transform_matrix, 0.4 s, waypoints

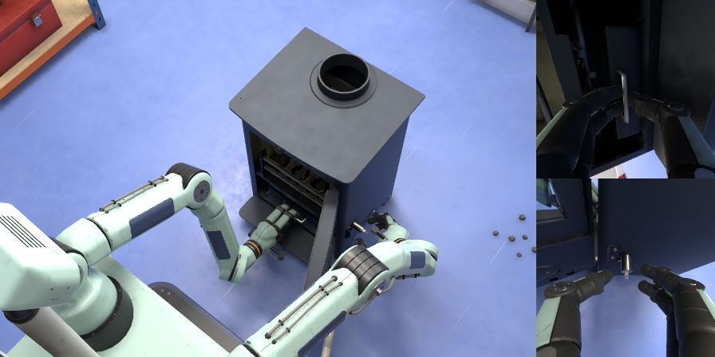R 749 -143 209, 23 66 -72, 97 -8 24, 45, tips 0 -34 177, 15 33 178, -15 33 178. L 683 99 129, 94 1 -34, -34 -1 -94, 3, tips 0 13 176, 15 -12 177, -15 -12 177. Camera -24 -517 2017, 35 35 -87, 63 -77 -5
right matrix: -0.103 0.968 0.229 0.749 0.752 -0.075 0.655 -0.143 0.651 0.240 -0.720 0.209; gripper: 0.045; thumb: 0.000 -0.034 0.177; index: 0.015 0.033 0.178; middle: -0.015 0.033 0.178
left matrix: 0.014 -0.338 0.941 0.683 -1.000 -0.005 0.012 0.099 0.001 -0.941 -0.338 0.129; gripper: 0.003; thumb: 0.000 0.013 0.176; index: 0.015 -0.012 0.177; middle: -0.015 -0.012 0.177

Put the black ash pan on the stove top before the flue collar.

right matrix: -0.223 0.905 0.362 0.726 0.746 -0.081 0.661 -0.192 0.628 0.417 -0.657 0.238
left matrix: 0.013 -0.334 0.942 0.628 -1.000 -0.005 0.012 0.099 0.000 -0.943 -0.334 0.130; gripper: 0.000; thumb: 0.000 0.004 0.172; index: 0.015 -0.007 0.175; middle: -0.015 -0.007 0.175
